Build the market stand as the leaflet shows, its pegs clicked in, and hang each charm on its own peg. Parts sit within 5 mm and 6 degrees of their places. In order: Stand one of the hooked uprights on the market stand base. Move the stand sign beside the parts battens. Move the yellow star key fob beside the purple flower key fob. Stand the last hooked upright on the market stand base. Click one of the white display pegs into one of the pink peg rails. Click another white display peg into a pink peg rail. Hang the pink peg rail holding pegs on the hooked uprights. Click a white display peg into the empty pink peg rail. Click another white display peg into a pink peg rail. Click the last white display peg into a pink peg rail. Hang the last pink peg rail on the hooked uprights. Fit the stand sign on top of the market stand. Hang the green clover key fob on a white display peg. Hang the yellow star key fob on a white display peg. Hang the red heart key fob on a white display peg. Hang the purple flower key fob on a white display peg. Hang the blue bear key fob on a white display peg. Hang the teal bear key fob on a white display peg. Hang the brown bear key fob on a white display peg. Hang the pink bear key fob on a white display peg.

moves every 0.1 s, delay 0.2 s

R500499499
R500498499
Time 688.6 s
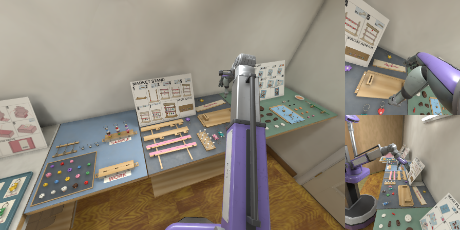C542 R574606422500600500501500600093t515490622i521603619m504605623r487605619l472601598e572566372

R501494499e501495500
R501488499e500488500
R501481499e500482500
R500476499e500477500
R500472499e499473500
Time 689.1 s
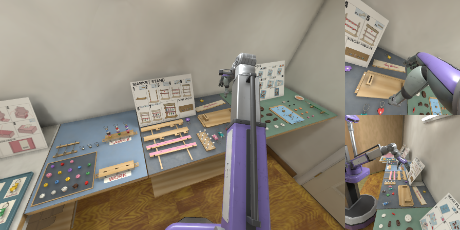C541 R573600425500600500502500600093t515490622i521603619m504605623r487605619l472601598e571559375

R500470499e500471500
R500472499e500473500
R501473499e500474500
R501474499e500475500
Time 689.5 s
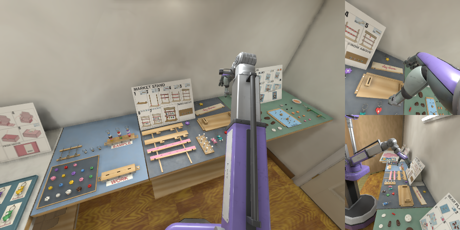C541 R575597417500600500503500600093t515490622i521603619m504605623r487605619l472601598e572557367

R501474499e500475500
R500475499e500476500
R500475499e500476500
R500475499e500476500
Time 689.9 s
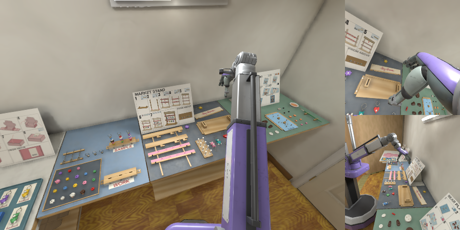C542 R572601425500600500502500600093t515490622i521603619m504605623r487605619l472601598e570562375

R501474499e500475500
R501476499e500477500
R501479499e501480500
R500480499e500480500
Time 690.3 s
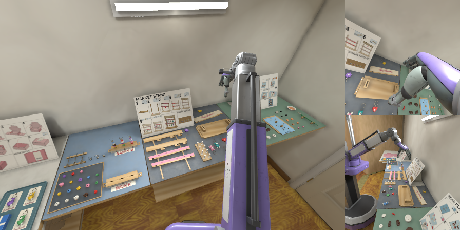C542 R574599423500600500503500600093t515490622i521603619m504605623r487605619l472601598e571559373

R500478499e500478500
R500475499e500476500
R500474499e500475500
R500476499e500477500
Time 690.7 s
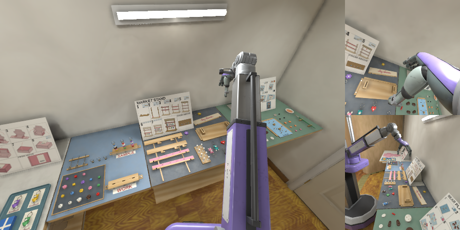C541 R577600425500600500503500600093t515490622i521603619m504605623r487605619l472601598e575561375

R501481499e500481500
R501487499e500487500
hold
hold
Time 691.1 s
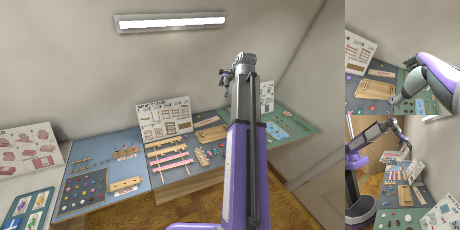C541 R574601423500600500502500600093t515490622i521603619m504605623r487605619l472601598e572561373

hold
hold
hold
hold
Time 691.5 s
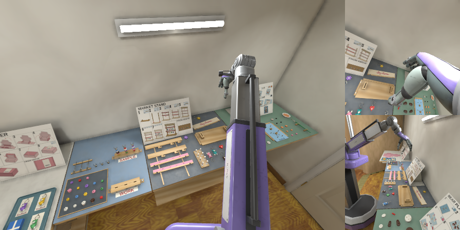C542 R579608422500600500502500600093t515490622i521603619m504605623r487605619l472601598e577568372

hold
Ri501500500r500495501l500499500
Rm501500500r500474502l501486506
Ri502500500m502500500r501442488l504458504
Rm502500500r503437465l508440486
Rr504457462l508449469
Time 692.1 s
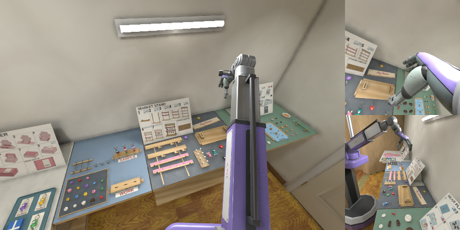C542 R579608422500600500502500600093t515490622i522603619m505605623r487588622l472593602e577568372

Rr503483471l506473471
Rr501497491l503493484
Rr500499497l502498496
R498500499t500503500i500498501m500497500r500499496l502499496
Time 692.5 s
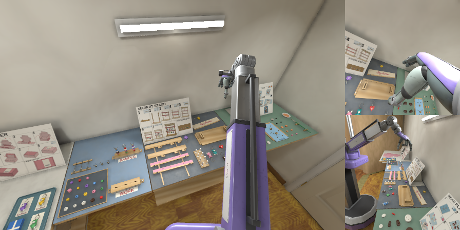C542 R579607422500600500502500600093t515490622i523603619m506605623r491532583l480533576e577568372

R494504497t500507500i500494502m500493500
R487511494501499499500t500510500i500492503m500491500
R478520491502497499500t500510500i500490503m500490500
R469528489502496499500t500511500i500490502m500489500
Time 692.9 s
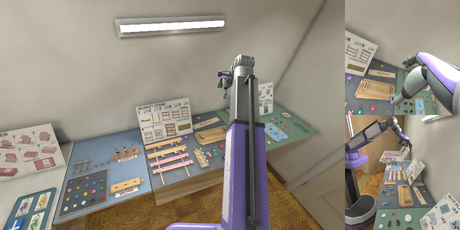C541 R574605421500600500502500600090t515495622i523599620m506600623r491531579l482532571e573564371

R462535486502496499500t500511500i500489501m500489500
R459541485502496499500t500504500i500498500m500498500r500500499
R458543485502496500500t501516499i500493501m500493499r500499497l501500498
R459545486501496500500t500497500i500497500m500498500r500500499l500501500
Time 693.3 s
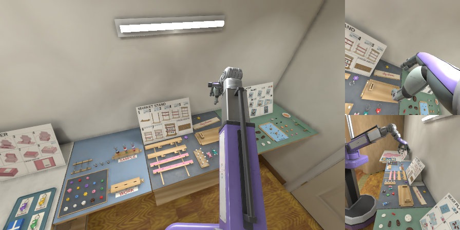C542 R565621417502600503497497600064t515508622i523586623m506587623r491531579l482532571e567578366

R460545487500496501500t500498500m500496500l500500501
R461546487500496501500t499497500
R462547487500496501500t501516498i500495500m500490499r500499498l501500499
R463547487499496501500t500500499i501500500m500499500r500500499l501500500
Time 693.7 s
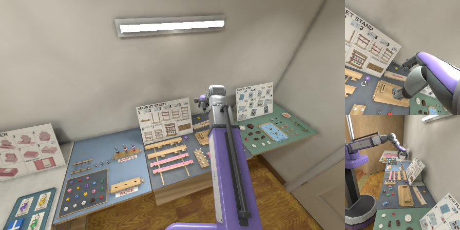C542 R549638412502600504492496600059t515510622i523583623m506584623r491531578l481532570e555594359

R463547488499496501500t500498500i500501500m500502500r500500501
R463547488499496502500r500500501
R464548488499495501500i500501500
R465548488499495501500
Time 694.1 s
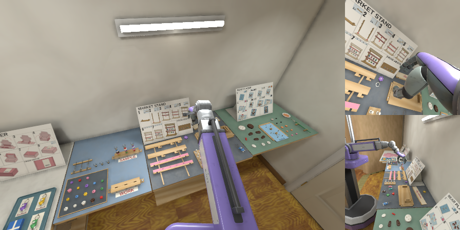C542 R534657408501600503487497599054t515513622i524582623m506582623r491531578l482532570e544609355

R466549489499495501500
R466549489499496501500
R466550489499495501500
R467550489499495501500
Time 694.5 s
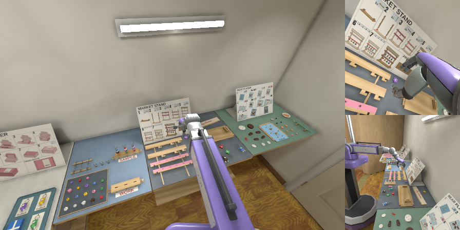C542 R520677404500600502481498598056t515512622i524583623m506583623r491531579l482532570e534625352

R468550489499495500500
R469548489499495500500
R472544490500495500500
R479535492
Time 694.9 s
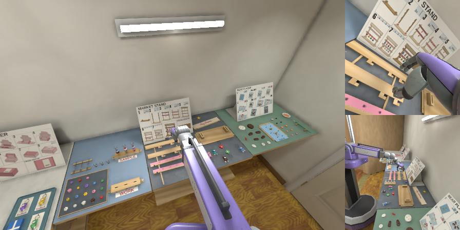C542 R507697399500600500474500597056t515512622i524583623m506583623r491531579l482532570e525641350

R486523494500498500500
R492513496500498500500
hold
hold
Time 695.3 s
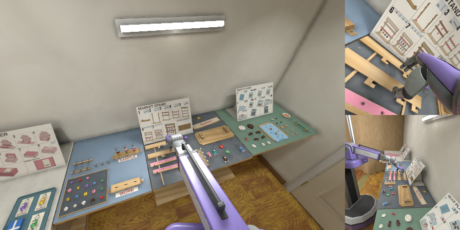C542 R499710397500600500470500595056t515512622i524583623m506583623r491531579l482532570e519652348

hold
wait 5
R502498499
hold
hold
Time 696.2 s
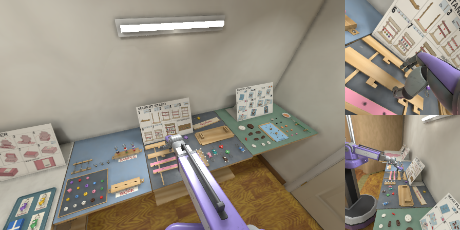C542 R499711397500600500469500595056t515512622i524583623m506583623r491531579l482532570e518654348

hold
R501502498
R501505495500500501500
R501509493
R501513492
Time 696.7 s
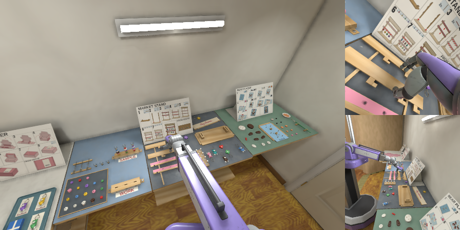C542 R499711396500600500469500595056t515512622i524583623m506583623r491531579l482532570e518654348

R501514494
R501513497
R501509499
R501506500
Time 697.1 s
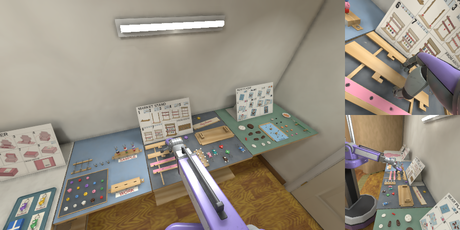C542 R499716394500600500469500595056t515512622i524583623m506583623r491531579l482532570e519658346

hold
hold
hold
R501500499
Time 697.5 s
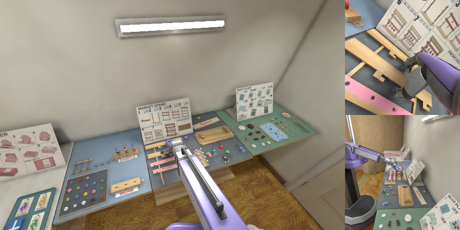C542 R499719394500600500469500595056t515512622i524583623m506583623r491531579l482532570e519660346

R501501499
R501502499
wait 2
Rt500503500i500496500m500497500
Rt500504500i500495500m500495500
Ri500495500
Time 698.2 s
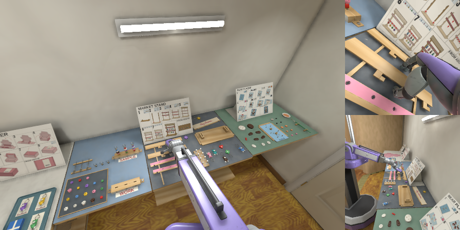C542 R499719394500600500469500595055t515513622i524583623m506583623r491531579l482532570e519660346

Ri500495500m500495500
Rt500504500i500495500m500495500
Ri500495500m500495500
Rt500505500i500495500m500495500
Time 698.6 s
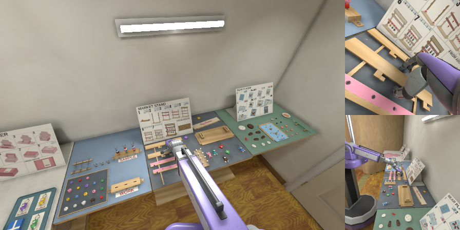C542 R499719394500600500469500595049t515513622i524577623m506578623r491531579l482532570e519660346

Rt500505500i500495500m500495500
Rt500506500i500495500m500495500
Ri500495500m500496500
Rt500506500i500495500m500496500
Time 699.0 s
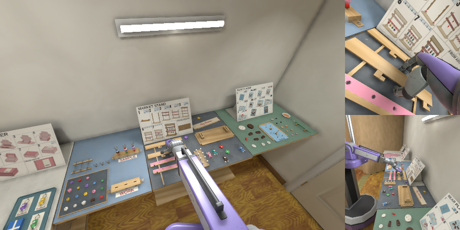C542 R499719394500600500469500595041t515514622i524570623m506571623r491531579l482532570e519660346

Rt500507500i500494500m500496500
Ri500494499m500496500
Rt500503500i500499500m500496500
Rm500495500
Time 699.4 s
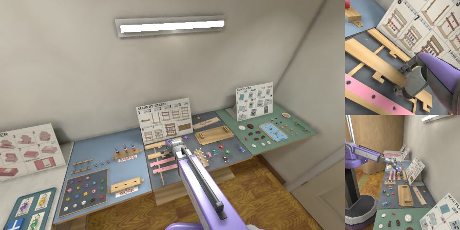C542 R499719394500600499469500595035t515516622i524565623m506566623r491531579l482532570e519660346

Rt500508499i499498500m500499500r500500499
Rt501517497i499494499m500496498r500499497l501500498
Rt502525494i499490498m500492496r500499496l501499496
Rt502526493i499489497m500490495r500499496l502499496
R500499501t502527493i498489497m500489496r500499496l502499496
R501494502501499500500r500499496l502500496
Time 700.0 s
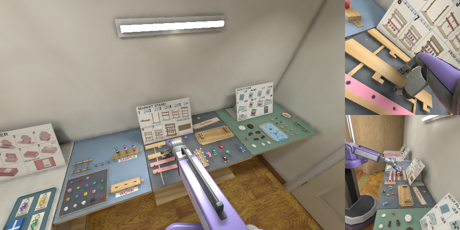C542 R499719394500600500469500595031t515517622i524563623m506563623r492530576l482532568e519660346

R503487503502499499500i498488497m499489496r500499496l501499496
R509479507503499497500t502525493r500499496l501499496
R514472513505498494500m499488495r500499496l500500497
R520467520506496491500r500499496l500500498
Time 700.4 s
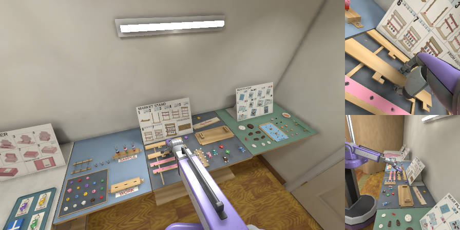C542 R499717394500600500469500595031t515518622i524563623m507564623r492529572l484531563e519659346

R525463526507495488500r500499496l500500498
R528463530507495485500r500500496l500501498
R530464532506495483500
R531466533506495482500
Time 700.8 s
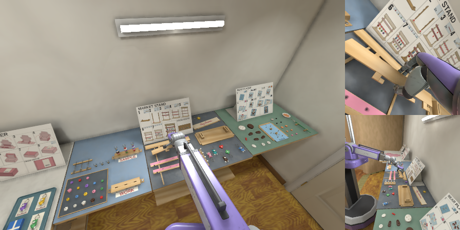C542 R506705401511599508464497593030t515518622i524563623m507564623r492528568l483530559e521650349

R532468535505494480500t503525494r500500497l501500500
R533470536504494479500
R533471537503494478500
R533472537502495477500
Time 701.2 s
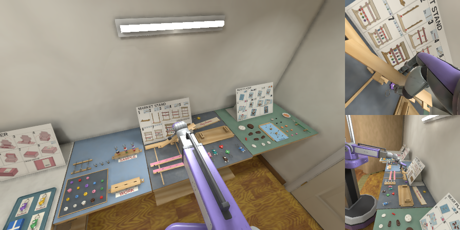C542 R519692415533593517457499590031t515518622i524563623m507564623r492528566l483531557e523640359

R533473537502495477500
R533474537501496477500
R533474537501496477500
R531475535500496478500
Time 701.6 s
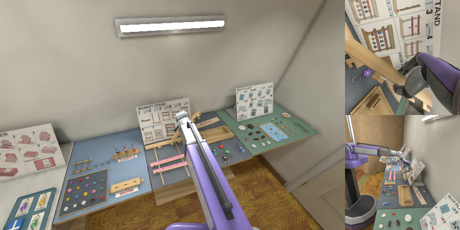C542 R532680430557579522452511587031t516518622i524564623m507564623r492528565l483531556e525634371

R528477531500497481500
R522481524500498486500
R514487515500499490500
R508492508500499494500
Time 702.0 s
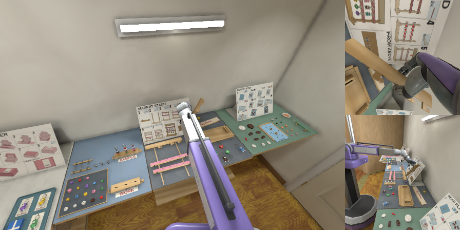C542 R545670444576560525452525584030t516518622i524564623m507564623r492528565l483531556e526629384

hold
hold
hold
hold
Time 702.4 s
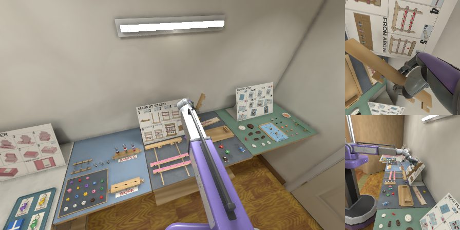C542 R549667448581553526454529584030t516518622i524564623m507564623r492528565l483531556e527628389

hold
B500498500
B502490500
B504479500
B506468500
B508459500
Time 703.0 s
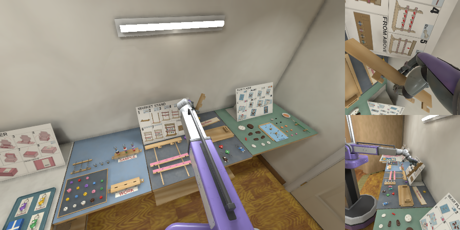C542 R550666448581553526454529584030t516518622i524564623m507564623r492528565l483531556e528628389

B510450501
B511442501
B511435501
B512432500
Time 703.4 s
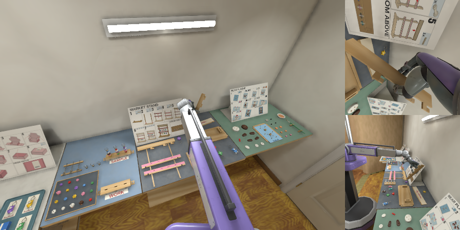C542 R545667448581553527453529583030t516518622i524564623m507564623r492528565l483531556e524628388

B512430501
B512429501
B512431501
B512435500
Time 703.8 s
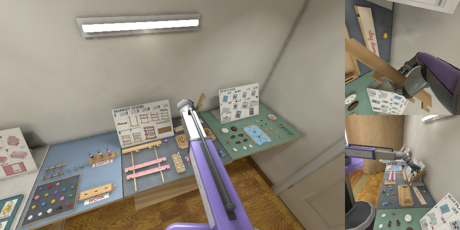C543 R544667445580553527453530583030t516518622i524564623m507564623r492528565l483531556e523626381

B512442500
B511448500
B509457500
B507468500
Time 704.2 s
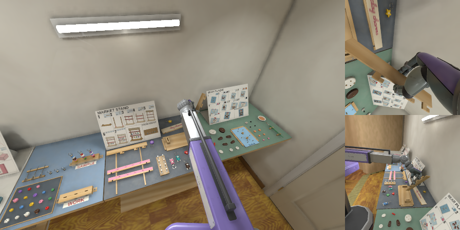C543 R547664440581553526454529584030t516518622i524564623m507564623r492528565l483531556e525625377

B505479500
B503489500
hold
hold
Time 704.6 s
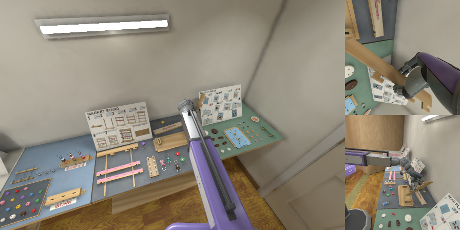C543 R544665445580553527452529583030t516518622i524564623m507564623r492528565l483531556e522625381

hold
Rm499487494r500501498
hold
hold
